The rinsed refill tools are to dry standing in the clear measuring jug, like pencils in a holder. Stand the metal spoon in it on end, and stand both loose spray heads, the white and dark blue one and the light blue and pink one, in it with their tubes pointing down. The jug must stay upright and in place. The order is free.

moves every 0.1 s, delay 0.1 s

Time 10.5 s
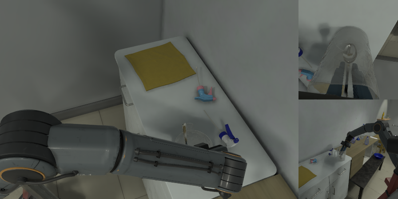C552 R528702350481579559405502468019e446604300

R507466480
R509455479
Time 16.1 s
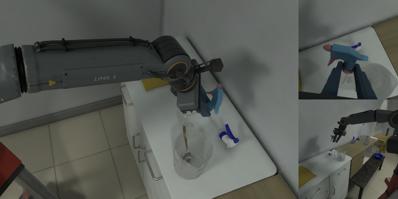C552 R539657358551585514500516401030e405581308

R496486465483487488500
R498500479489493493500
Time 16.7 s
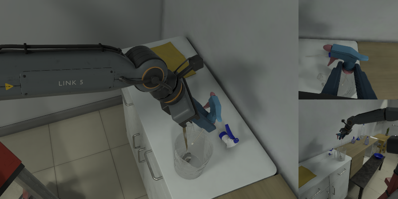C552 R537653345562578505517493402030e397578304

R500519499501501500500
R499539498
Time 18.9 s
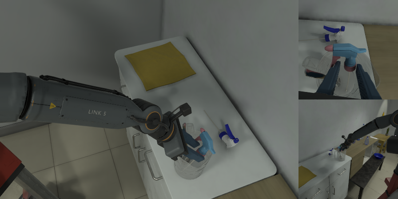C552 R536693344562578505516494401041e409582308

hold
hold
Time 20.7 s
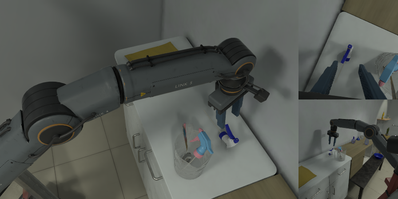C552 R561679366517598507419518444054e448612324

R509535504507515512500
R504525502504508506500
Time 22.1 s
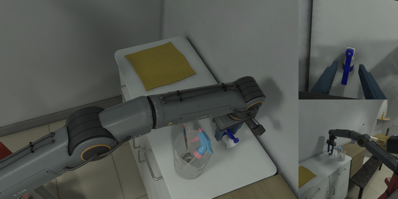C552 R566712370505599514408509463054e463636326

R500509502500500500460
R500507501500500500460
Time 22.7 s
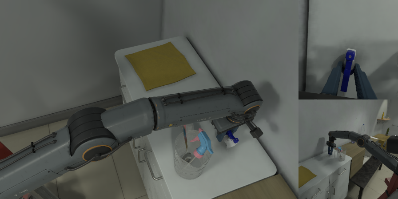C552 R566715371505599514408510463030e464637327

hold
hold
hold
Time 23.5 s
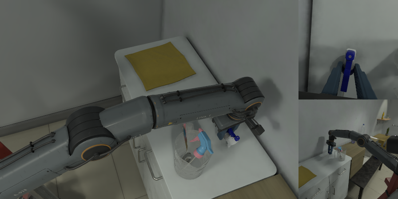C552 R566707371507599512409511461030e462634327

R490443495486489486500
R487442490483487483500
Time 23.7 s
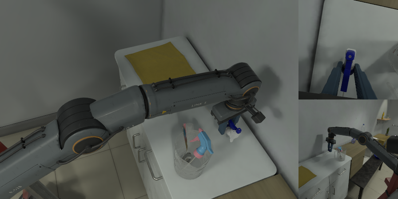C552 R564696370515599504413515453030e455624328

R485441486482486482500
R486442482482485482500
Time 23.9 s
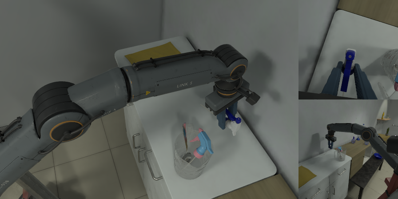C552 R561683367528596494421519442030e445611328

R485443478482484482500
R483444476483484482500
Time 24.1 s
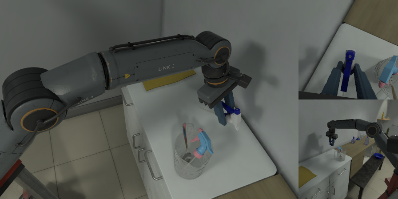C552 R558671363542590486431521431030e435601326

R481446474483483483500
R479447472482483484500
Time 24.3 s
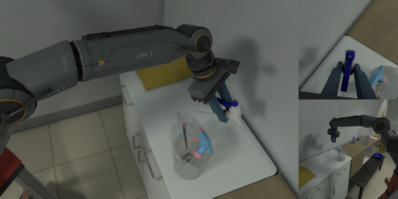C552 R554660358555582481443520421030e423592321

R476450471481482484500
R473455473482481484500
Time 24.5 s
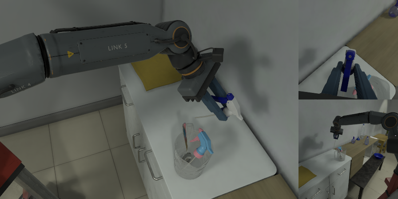C552 R550652353563575479452516414030e417588319

R469466474482480485500
R467479478482481487500
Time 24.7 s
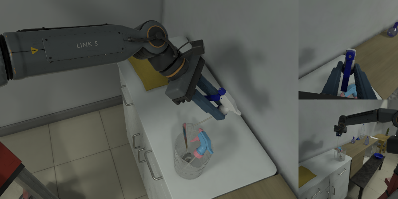C552 R542642346577561481471507405030e398579309

R475497487487487492500
R484509494494493496500
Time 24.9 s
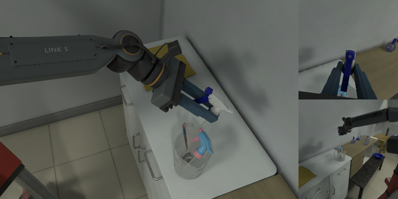C552 R537640344582554483480499402030e393577306

R495511499
R498503499499499500500
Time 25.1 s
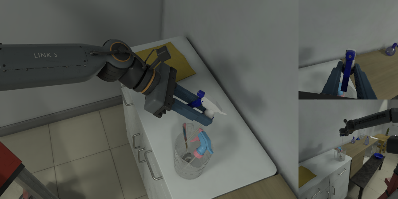C552 R535643343584552485484497401030e388576303

R500500500
hold
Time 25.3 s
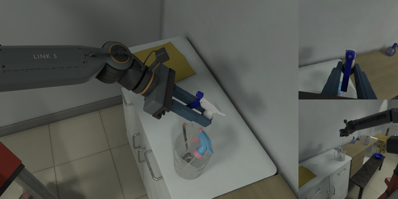C552 R535643343584552485485496401030e388576303

R500503500
R499516500500501500500
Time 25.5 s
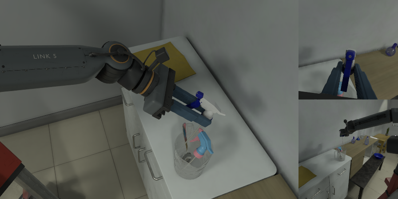C552 R535643343584553485484496401030e388576303

R497531499
R497539499500501501500
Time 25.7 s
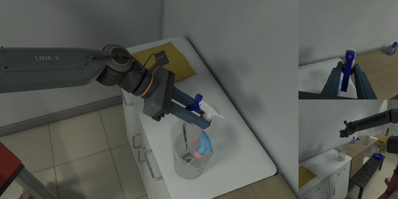C552 R534649343584552484484496401030e390577304

R496539499
R497540500
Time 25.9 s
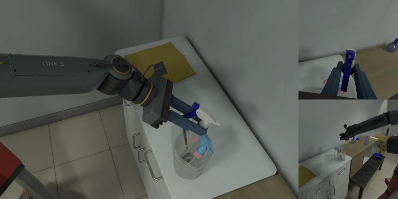C552 R534655343583553484483496402030e391577305

R497539500
R497537500
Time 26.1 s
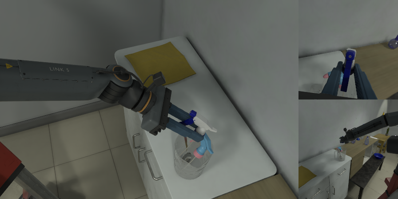C552 R533664343583553484483496402030e393578306

R497536499
R498531499
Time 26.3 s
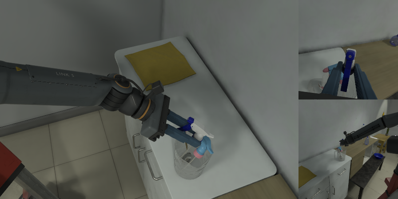C552 R533671343583553484483496401030e396578308

R498526499
R498519500
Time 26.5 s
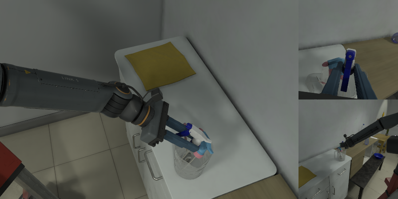C552 R532679343583553484483496401030e400580311

R499514500
R499509500
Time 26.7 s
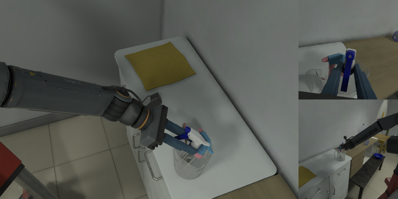C552 R532682343583553484483496401030e401580312

R499506500500501500500
hold
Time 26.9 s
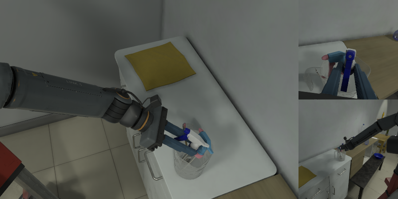C552 R532683343583553483483496402030e402581312

R500501500
hold
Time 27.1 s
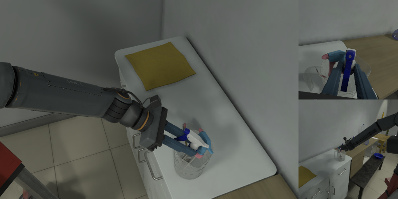C552 R532684343583553483483496402030e402581312

hold
R500500499500500500512
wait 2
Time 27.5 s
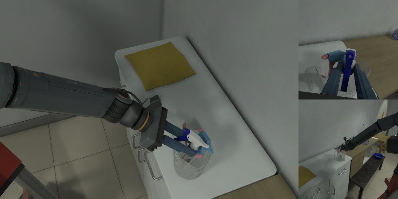C552 R532684343583553483482496402031e402581312

R500500500
hold
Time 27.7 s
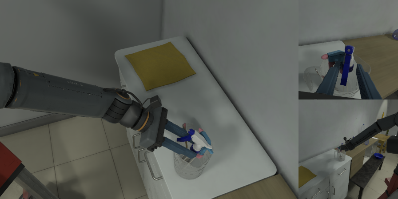C552 R532684343583553483482496402042e402581312

hold
hold
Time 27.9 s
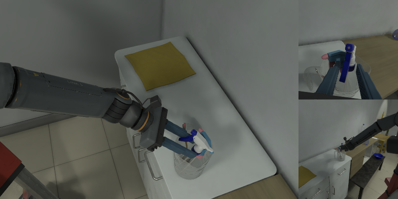C552 R532684343583553483483496402042e402581312

R499499500
R495497501
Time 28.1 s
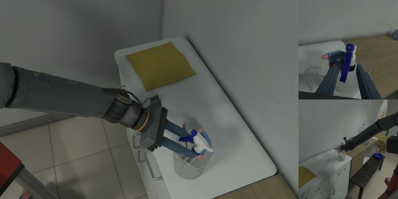C552 R532684343583553483483496402042e402581312

R490494502
R483489503
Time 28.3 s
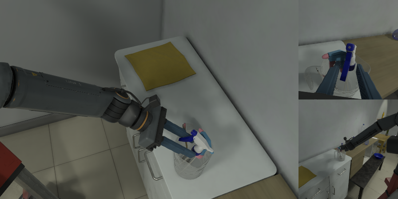C552 R530683343583553483483496402042e402580312

R478485504
R473479506
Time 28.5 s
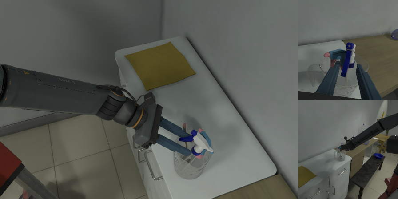C552 R525679344583553483483496402042e396579310

R471475506500500500539
R471468506
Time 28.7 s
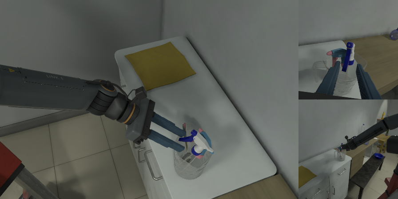C552 R519674345583553483483496402042e390577307

R471464506
R473462505
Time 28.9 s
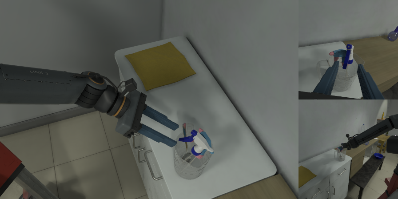C552 R514669346583553483483496402059e387576305

R478465504
R484472503
